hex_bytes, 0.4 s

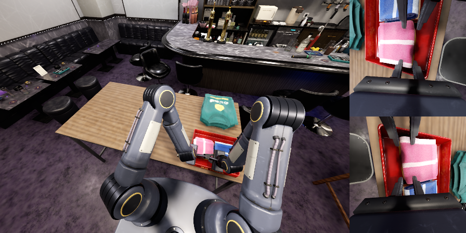R 233 747 280, -13 88 46, 22 -43 88, 26. L 133 746 305, 33 88 35, -21 43 -88, 26. Base. Camera 822, 0 76 65, 100 0 0

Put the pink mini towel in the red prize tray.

865862673800800800C3A86879D66A800800800C30800800800
